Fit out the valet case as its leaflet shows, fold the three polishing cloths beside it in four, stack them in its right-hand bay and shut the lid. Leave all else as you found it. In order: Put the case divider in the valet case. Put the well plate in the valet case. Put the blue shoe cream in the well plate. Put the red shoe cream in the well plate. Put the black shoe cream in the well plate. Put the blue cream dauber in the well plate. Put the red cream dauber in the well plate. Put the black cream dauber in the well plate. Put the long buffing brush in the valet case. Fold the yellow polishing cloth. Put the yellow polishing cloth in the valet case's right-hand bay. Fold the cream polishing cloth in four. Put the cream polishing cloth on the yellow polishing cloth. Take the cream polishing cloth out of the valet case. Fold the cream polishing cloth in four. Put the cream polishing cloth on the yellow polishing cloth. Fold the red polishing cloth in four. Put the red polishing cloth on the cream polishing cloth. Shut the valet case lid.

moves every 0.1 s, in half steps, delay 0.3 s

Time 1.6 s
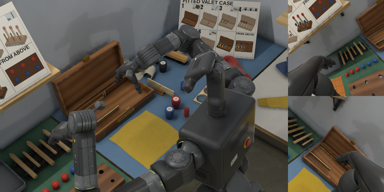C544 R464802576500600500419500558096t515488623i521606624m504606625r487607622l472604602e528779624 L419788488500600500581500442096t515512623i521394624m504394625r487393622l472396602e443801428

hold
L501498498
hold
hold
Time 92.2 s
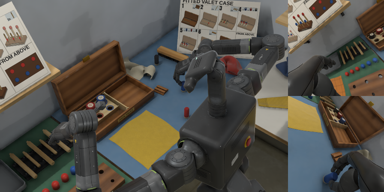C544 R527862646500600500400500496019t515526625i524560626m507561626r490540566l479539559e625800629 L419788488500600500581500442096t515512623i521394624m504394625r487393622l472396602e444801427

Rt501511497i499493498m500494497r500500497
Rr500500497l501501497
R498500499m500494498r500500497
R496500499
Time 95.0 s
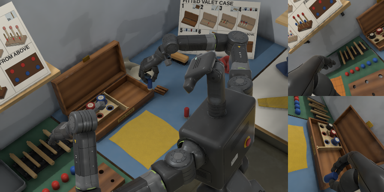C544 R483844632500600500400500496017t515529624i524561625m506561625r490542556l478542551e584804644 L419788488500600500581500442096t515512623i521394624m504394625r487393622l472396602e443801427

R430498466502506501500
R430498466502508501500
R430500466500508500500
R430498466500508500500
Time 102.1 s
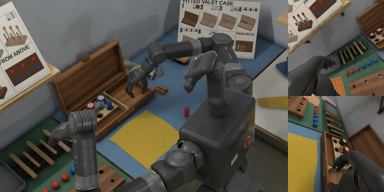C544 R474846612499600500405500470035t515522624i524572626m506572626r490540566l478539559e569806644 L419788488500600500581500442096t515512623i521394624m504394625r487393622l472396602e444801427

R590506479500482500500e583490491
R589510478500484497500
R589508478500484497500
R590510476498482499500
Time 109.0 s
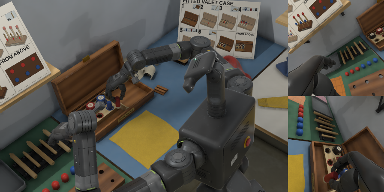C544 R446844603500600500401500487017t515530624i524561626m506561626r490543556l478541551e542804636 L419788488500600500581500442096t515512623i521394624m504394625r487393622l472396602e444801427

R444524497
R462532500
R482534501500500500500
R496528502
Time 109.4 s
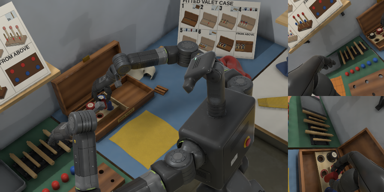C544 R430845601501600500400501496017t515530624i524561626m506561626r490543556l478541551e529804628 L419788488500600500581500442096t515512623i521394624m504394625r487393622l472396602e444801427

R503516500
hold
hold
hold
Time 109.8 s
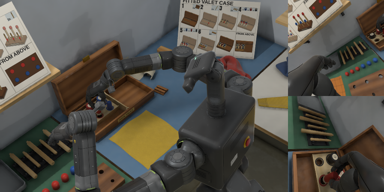C544 R425852601501600500400501496017t515530624i524561626m506561626r490543556l478541551e524808624 L419788488500600500581500442096t515512623i521394624m504394625r487393622l472396602e444801427

hold
hold
R504496501
Rt501512497m501495498
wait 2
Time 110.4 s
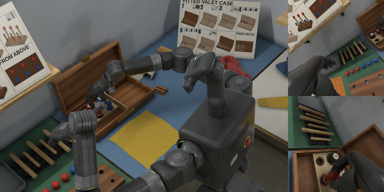C544 R425853601500600500400500496017t515530624i524561626m506561626r490543556l478541551e524808625 L419788488500600500581500442096t515512623i521394624m504394625r487393622l472396602e444801427

R503498500500500503500
hold
R506500499500500503500
R507502501499500504500
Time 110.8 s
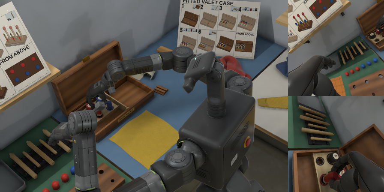C544 R425853601500600500400500496017t515529624i524561626m507561626r490543556l478541551e525808625 L419788488500600500581500442096t515512623i521394624m504394625r487393622l472396602e444801427

R507506501499500504500
R504508501
R503512500
R502514501
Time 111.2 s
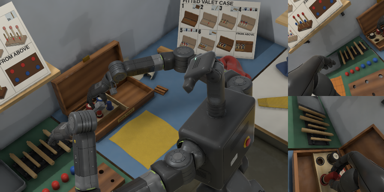C544 R426854601498600500400498496017t515529624i524561626m507561626r490543556l478541551e526809626 L419788488500600500581500442096t515512623i521394624m504394625r487393622l472396602e444801427

R502514501
R503514500e500500500
R503512500
R504510501500500503500
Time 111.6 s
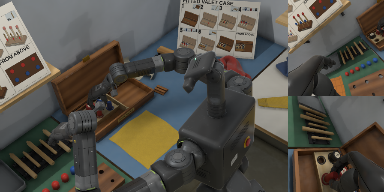C544 R426857601497600500400497496017t515529624i524561626m507561626r490543556l478541551e526811626 L419788488500600500581500442096t515512623i521394624m504394625r487393622l472396602e444801427

R502508501
R503506500500500500500
hold
hold
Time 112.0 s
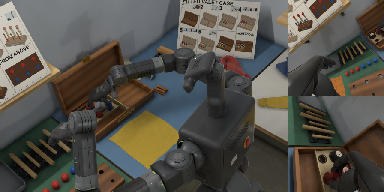C544 R426860601496600500400496496017t515529624i524561626m507561626r490543556l478541551e527811626 L419788488500600500581500442096t515512623i521394624m504394625r487393622l472396602e443801427

hold
Rt501506498i499496499m500498499
Rt501500500i500499500m500499500
Rt500499500i500501500m500501500
Rt500499500i500502500m500502500
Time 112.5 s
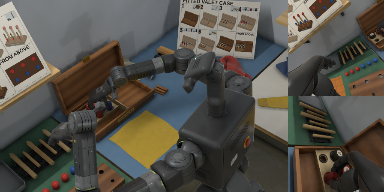C544 R426860601497600500400497496017t515529624i524561626m507561626r490543556l478541551e527812626 L419788488500600500581500442096t515512623i521394624m504394625r487393622l472396602e443801427

Rt500498500i500503500m500503500
Rt500498500i500503500m500503500
Rt500494500i500508500m500507500r500499504l500499502
Rt500497500r500499503l501498505
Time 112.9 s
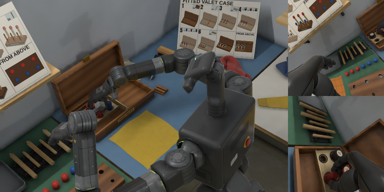C544 R426860601497600500400497496021t515527625i524563626m507563626r490543556l478541551e527812626 L419788488500600500581500442096t515512623i521394624m504394625r487393622l472396602e443801427

Rr500498507l500499504
Ri499501500r500499504
Rl500500502
Rr500500502
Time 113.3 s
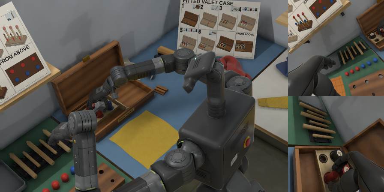C544 R426860601497600500400497496032t515523625i524570626m507570626r490542559l478540554e527812626 L419788488500600500581500442096t515512623i521394624m504394625r487393622l472396602e443801427

Rr500500502l501500502
Rr500500502
Rr500500502l501500502
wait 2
R502484501l500499501
R503466502
R505446504
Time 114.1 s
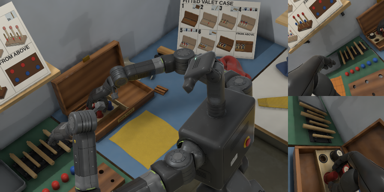C544 R426860601497600500400497496033t515523625i523571626m507571626r490540565l479540559e527812626 L419788488500600500581500442096t515512623i521394624m504394625r487393622l472396602e443801427

R508440503
R506458502
hold
hold
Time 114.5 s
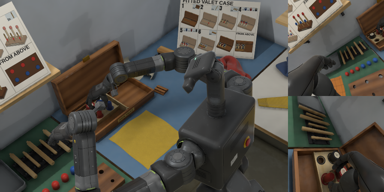C544 R426854601497600500400497496033t515523625i523571626m507571626r490540566l478539560e527809627 L419788488500600500581500442096t515512623i521394624m504394625r487393622l472396602e443801427

hold
R518484519500504500500t500498500i500502500m499502500
R538470540500506500500
R554472560500508500500t500498500
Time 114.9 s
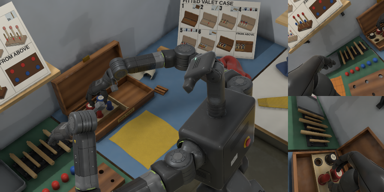C544 R426849601497600500400497496033t515523625i523571626m507571626r490540566l478539560e527807627 L419788488500600500581500442096t515512623i521394624m504394625r487393622l472396602e443801427

R562486567500510497500e558490536
R564494571500510497500e561490535
R564494568500510497500
R565496569500510497500
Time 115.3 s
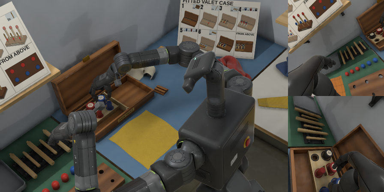C544 R432845608497600500400497500036t515521625i523572626m506573626r490540566l478539560e533806631 L419788488500600500581500442096t515512623i521394624m504394625r487393622l472396602e443801427

R564492571500510497500
R564494573500510497500
R563494572500510497500
R559496574498508499500e557494514
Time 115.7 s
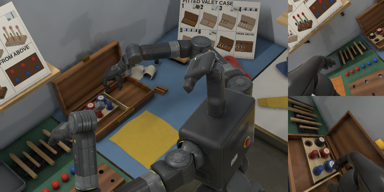C544 R445845623498600500400498508037t515521625i523572626m506573626r490540566l478539560e547804639 L419788488500600500581500442096t515512623i521394624m504394625r487393622l472396602e443801427

R553500578500506500500
R551502581500506500500
R549504580500506500500
R548502581500506500500
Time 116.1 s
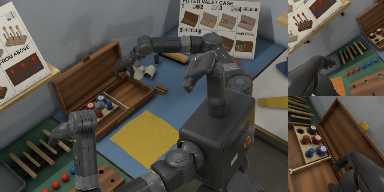C544 R458844638500600500401500514037t515521625i523572626m506573626r490540566l478539560e560804642 L419788488500600500581500442096t515512623i521394624m504394625r487393622l472396602e443801427

R551502581500506500500
R549504580500506500500
R551504581501508498500e530498501
R549502580500508500500e524492501
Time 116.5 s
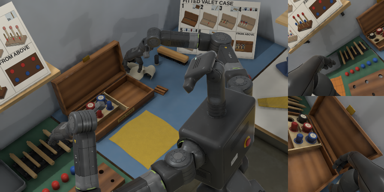C544 R468845655500600500402500519037t515521625i523572626m506573626r490540566l478539560e569805644 L419788488500600500581500442096t515512623i521394624m504394625r487393622l472396602e444801427

R549500580500506500500
R548502578500506500500
R549502580500506500500
R551502581502506501500
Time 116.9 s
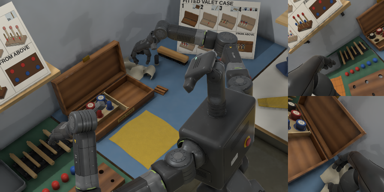C544 R478846672500600500403500524037t515521625i523572626m506573626r490540566l478539560e575805644 L419788488500600500581500442096t515512623i521394624m504394625r487393622l472396602e444801427

R548504578502506501500
R541516568501506498500
R532532550501504498500
R519548530
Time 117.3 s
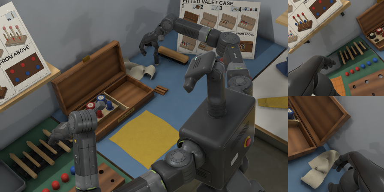C544 R488847689500600500404500527037t515521625i523572626m506573626r490540566l478539560e577806644 L419788489500600500581500442096t515512623i521394624m504394625r487393622l472396602e444801427

R512558514
R503552502
R501540498
R500520497
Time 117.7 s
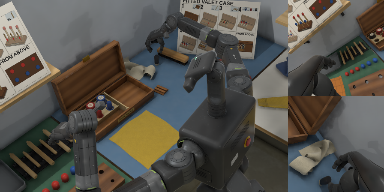C544 R494853700500600500405500530037t515521625i523572626m506573626r490540566l478539560e576808644 L419788489500600500581500442096t515512623i521394624m504394625r487393622l472396602e444801427

hold
hold
hold
hold
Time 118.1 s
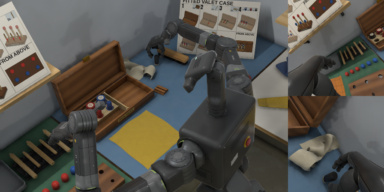C544 R495862701500600500405500530037t515521625i523573626m506573626r490540566l478539560e575812644 L419788489500600500581500442096t515512623i521394624m504394625r487393622l472396602e444801427

hold
hold
hold
R500496497
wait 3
Rt500506500i500493500m500494500
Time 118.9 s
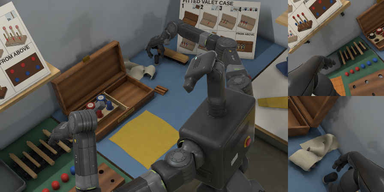C544 R494862701500600500405500530037t515521625i523573626m506573626r490540566l478539560e575812644 L419788489500600500581500442096t515512623i521394624m504394625r487393622l472396602e444801427

hold
Rt500506499i500492499m500494499
Rt500505500i500492499m500494499
Rt500504500m500494500
Rt500500501i500497500
Rt500498500i500501500m500495500
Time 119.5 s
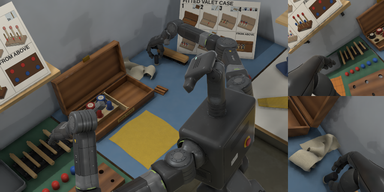C544 R494862701500600500405500530025t515527624i523565626m506567626r490540566l478539560e575812644 L419788489500600500581500442096t515512623i521394624m504394625r487393622l472396602e444801427

Rt500504499i500498499m500499499
Rt501510498i500496499m500498499r500500499l501501498
Rt501512497i499495499m500498498r500500497
Rt501510498i499496499l501500497
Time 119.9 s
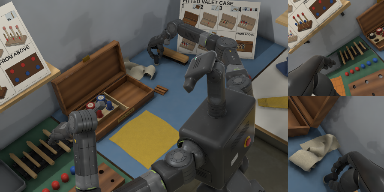C544 R494862701500600500405500530020t515526625i524561626m506561626r490540566l478539560e575812644 L419788489500600500581500442096t515512623i521394624m504394625r487393622l472396602e444801427

Ri499495499m500496499r500500497l500500497
R501486498m500495499r500500497e502488501
R501470498r500500497l501500498
R503450500m500495498r500500497l501501498
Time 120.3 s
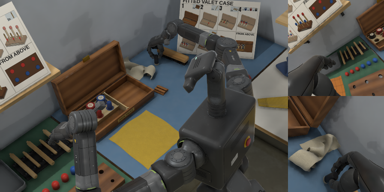C544 R494862701500600500405500530017t515529624i524561626m506562625r490540563l479540558e575812644 L419788489500600500581500442096t515512623i521394624m504394625r487393622l472396602e444801427

R502438497
R499432492t501510497i499495498r500501497l500500498
R494434482m500496498l500500498
R484450465
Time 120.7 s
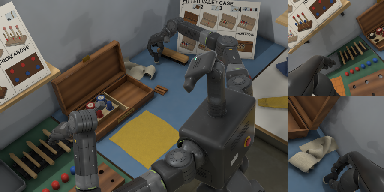C544 R494857701500600500405500530017t515529625i524561626m506561626r490540560l479540554e576809644 L419788489500600500581500442096t515512623i521394624m504394625r487393622l472396602e444801427

R477468449
R471484434r500501499l500501499
R467492428e510492500
R465494424t501511497i499494498m500495498e504492501
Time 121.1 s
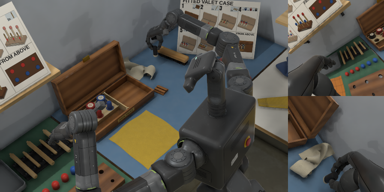C544 R493845697500600500405500530017t515529624i524561625m506561625r490541557l479540552e577805644 L419788489500600500581500442096t515512623i521394624m504394625r487393622l472396602e444801427

R465494424t501512497i499493498m500494498r499501499e503494500
R464496423
R464494426l500501500
R465494424
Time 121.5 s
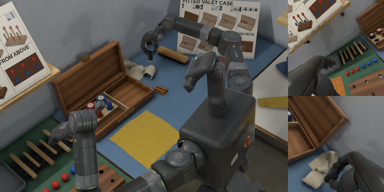C544 R486843683500600501405500530017t515529624i524561625m506561625r490542556l478541551e579804644 L419788489500600500581500442096t515512623i521394624m504394625r487393622l472396602e444801427

R467494426
R465494424
R464494426
R462494429e466492498
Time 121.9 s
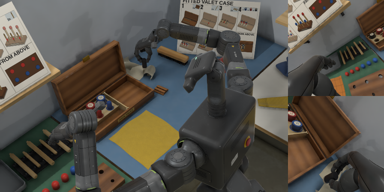C544 R478842667500600500405500531017t515529624i524560625m507561625r490543556l478542551e577803644 L419788488500600500581500442096t515512623i521394624m504394625r487393622l472396602e444801427

R458494431499498502500e461490498
R452496432499494502500
R451498436500492500500
R450498438500492500500
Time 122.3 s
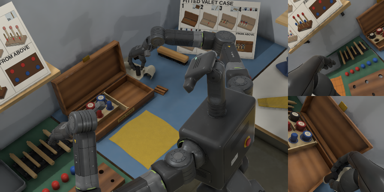C544 R470842652500600500405500531017t515529624i524560625m507561625r490543556l478542551e572803644 L419788488500600500581500442096t515512623i521394624m504394625r487393622l472396602e444801427

R447496438500494500500
R447498438500494500500
R448496436500492500500
R450498438500492500500e442494480
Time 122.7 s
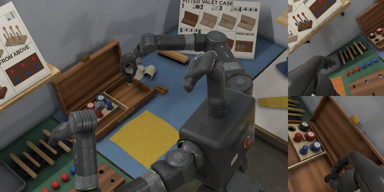C544 R460841638500600500403500526017t515529624i524560625m507561625r490543556l478542551e561802643 L419788488500600500581500442096t515512623i521394624m504394625r487393622l472396602e444801427

R449498439499494502500e443492478
R449498439500494503500
R450498438502492501500
R449496439500492500500
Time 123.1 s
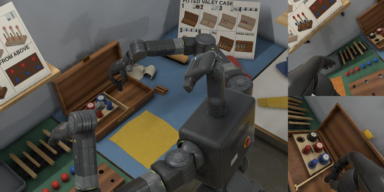C544 R448841625501600500402501521017t515529624i524560625m507561625r490543556l478542551e548802639 L419788488500600500581500442096t515512623i521394624m504394625r487393622l472396602e444801427

R449496439500492500500
R450498438499494502500
R449498439500494503500e445494460
R449500439502494501500
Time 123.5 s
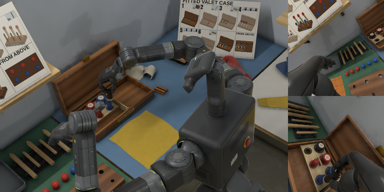C544 R437841612500600500401500516017t515529624i524560625m507561625r490543556l478542551e536802633 L419788488500600500581500442096t515512623i521394624m504394625r487393622l472396602e444801427

R447500441500492500500
R448510444
R449520452
R460532466
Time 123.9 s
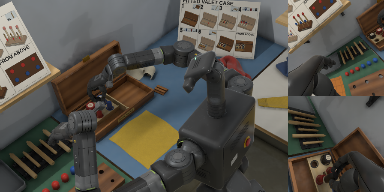C544 R425841599500600500401500511017t515529624i524560625m507561625r490543556l478542551e524801624 L419788488500600500581500442096t515512623i521394624m504394625r487393622l472396602e444801427

R476542481500500503500
R492542494
R500532500
R503518500
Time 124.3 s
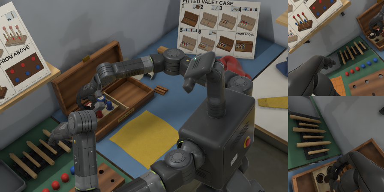C544 R415846589501600500400501509017t515529624i524560625m507561626r490543556l478542551e514803614 L419788488500600500581500442096t515512623i521394624m504394625r487393622l472396602e444801427

R503504500
hold
hold
hold
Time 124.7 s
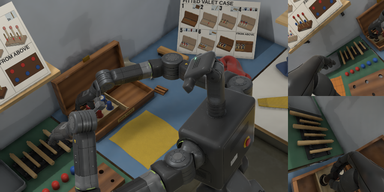C544 R413853588500600500400500509017t515529624i524560625m507561626r490543556l478542551e513807612 L419788488500600500581500442096t515512623i521394624m504394625r487393622l472396602e443801427

Rt502512497m499494497r500501500
hold
R503498502
hold
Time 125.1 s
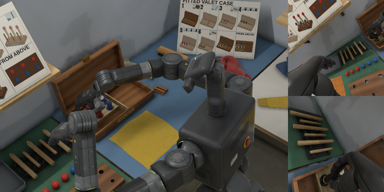C544 R413853588500600500400500509017t515529624i524560625m507561625r490543556l478542551e513807612 L419788488500600500581500442096t515512623i521394624m504394625r487393622l472396602e444801427

R504498501
hold
hold
hold
hold
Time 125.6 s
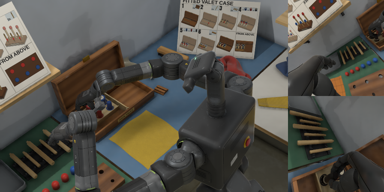C544 R413853588500600500400500509016t516529624i524560625m506561625r490543556l478542551e513807613 L419788488500600500581500442096t515512623i521394624m504394625r487393622l472396602e444801427

R504498501499500502500
Re502496504
R503500502496500502500
R503500502495500503500
R503500502495500503500
R504504501
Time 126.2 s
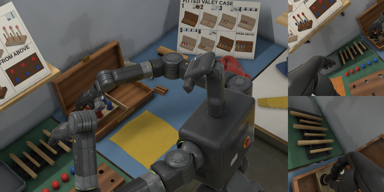C544 R414853588499600499400499509016t516529624i524560625m506561625r490543556l478542551e513807613 L419788488500600500581500442096t515512623i521394624m504394625r487393622l472396602e443801427

R503508500499500502500
R503512500499500502500t501512497m500496498
R503514500
R503514502
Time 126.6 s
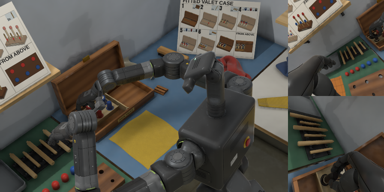C544 R414854589497600496400498509016t516529624i524560625m506561625r490543556l478542551e514808615 L419788488500600500581500442096t515512623i521394624m504394625r487393622l472396602e443801427

R502512501
R503512500
R503510500
R503508500
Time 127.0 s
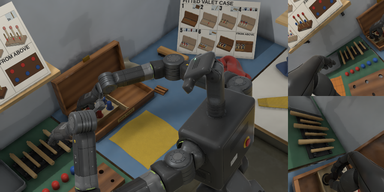C544 R414858589497600496400497509017t515529624i524560625m506561625r490543556l478542551e515810615 L419788488500600500581500442096t515512623i521394624m504394625r487393622l472396602e443801427

R504504501
R503502500
hold
hold
